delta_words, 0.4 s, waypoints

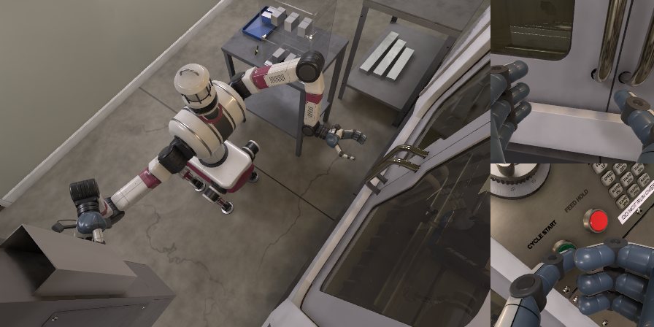R -515 744 73, 41 -1 -91, -74 58 -34, 0, tips 0 -1 145, 23 11 108, 0 12 109, -23 11 108. L 364 1162 593, 84 3 -54, -54 0 -84, 85, tips 0 52 145, 23 -51 147, 0 -51 147, -23 -50 147. Camera 2054, -12 90 42, 99 13 0

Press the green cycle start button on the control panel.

R right 7 near 8t500500500i500500501m500499500r500500500 L open 1t500500500i500500500m500501500r500500500
